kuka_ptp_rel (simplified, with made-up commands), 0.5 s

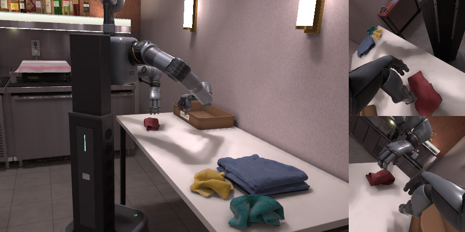R joints -56 64 17 111 -47 53 78, 299 -349 937, 16 27 -95, 50 81 31, 38, tips 17 20 124, 26 74 125, 6 74 125, -15 74 121. L joints 58 14 -77 112 77 -78 -44, 270 -154 922, 16 10 -98, 82 54 19, 66, tips 16 -6 124, 27 -88 125, 6 -88 125, -16 -88 121. Torso joints 725. Base. Camera -1388 -1015 1367, 89 38 -25, 40 -91 4

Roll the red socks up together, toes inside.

R: PTP_REL {A1 0.03, A2 0.01, A3 -0.02, A4 -0.05, A5 0.02, A6 0.03, A7 -0.02}
L: PTP_REL {A1 -2.43, A2 3.15, A3 3.57, A4 -1.86, A5 5.54, A6 0.92, A7 -6.68}
L: GRIP(86.3)
L: SET_thumb({thumb_x 0.8, thumb_y 13.1, thumb_z 0.1})
L: SET_index({index_x 1.7, index_y -13.0, index_z 0.1})
L: SET_middle({middle_x 0.0, middle_y -13.0, middle_z 0.1})
L: SET_ring({ring_x -1.6, ring_y -13.8, ring_z 0.1})
